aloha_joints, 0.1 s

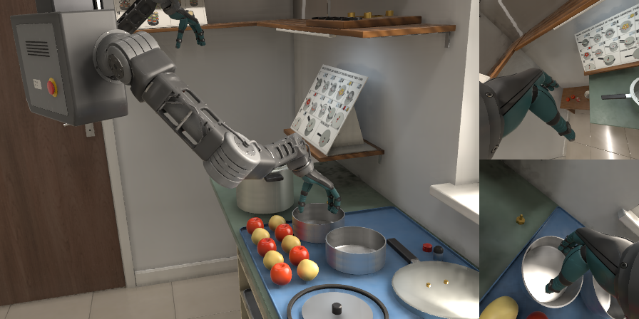R joints 14 46 -32 92 20 -65 62, 524 -382 86, -10 6 -99, 86 -50 -11, 83, tips 15 -2 125, 21 95 126, 4 97 126, -12 97 122. L joints 72 46 -39 103 57 -102 37, 579 264 562, 0 0 -100, -100 0 0, 96, tips 15 12 123, 21 -106 124, 4 -106 125, -13 -107 122. Torso joints 564. Base. Camera -531 -1239 687, 63 71 -31, 74 -67 -6
[1.263, 0.807, -0.686, 1.805, 0.997, -1.776, 0.652, 1.00, 0.015, 0.012, 0.123, 0.021, -0.106, 0.124, 0.004, -0.106, 0.125, -0.013, -0.107, 0.122, 0.240, 0.810, -0.565, 1.611, 0.344, -1.134, 1.086, 0.86, 0.015, -0.002, 0.125, 0.021, 0.095, 0.126, 0.004, 0.097, 0.126, -0.012, 0.097, 0.122, 0.564, 0.000, 0.000, 0.000]

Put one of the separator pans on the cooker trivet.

[1.263, 0.807, -0.686, 1.805, 0.997, -1.775, 0.652, 1.00, 0.015, 0.012, 0.123, 0.021, -0.106, 0.124, 0.004, -0.106, 0.125, -0.013, -0.107, 0.122, 0.230, 0.771, -0.583, 1.552, 0.292, -1.090, 1.106, 0.79, 0.015, 0.005, 0.126, 0.021, 0.091, 0.127, 0.004, 0.095, 0.126, -0.012, 0.097, 0.121, 0.564, 0.000, 0.000, 0.000]
